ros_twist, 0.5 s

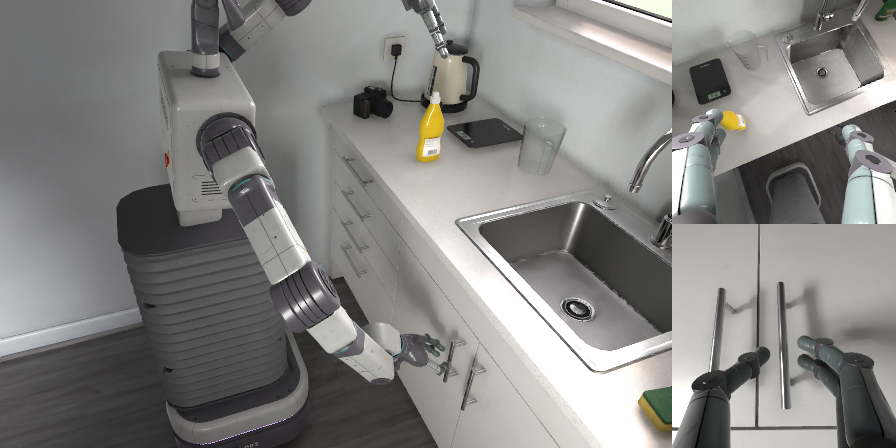R 504 -493 640, 82 -4 -57, 5 100 0, 29, tips 0 -24 146, 12 22 147, -12 22 147. L 596 -132 1351, 47 -20 -86, -42 -91 -2, 126, tips 0 75 145, 12 -74 147, -12 -74 147. Camera -73 -1208 1736, 28 75 -60, 94 -35 1

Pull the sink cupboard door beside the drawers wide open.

right_twist: {linear: {x: 0.070, y: -0.004, z: -0.047}, angular: {x: 0.00, y: 0.00, z: 0.00}}
right_gripper: {position: 0.011}
right_thumb: {thumb_x: 0.000, thumb_y: 0.017, thumb_z: -0.005}
right_index: {index_x: 0.000, index_y: -0.013, index_z: -0.004}
right_middle: {middle_x: 0.000, middle_y: -0.013, middle_z: -0.004}
left_twist: {linear: {x: 0.000, y: 0.000, z: 0.000}, angular: {x: 0.00, y: 0.00, z: 0.00}}
left_gripper: {position: 0.126}
left_thumb: {thumb_x: 0.000, thumb_y: 0.000, thumb_z: 0.000}
left_index: {index_x: 0.000, index_y: 0.000, index_z: 0.000}
left_middle: {middle_x: 0.000, middle_y: 0.000, middle_z: 0.000}
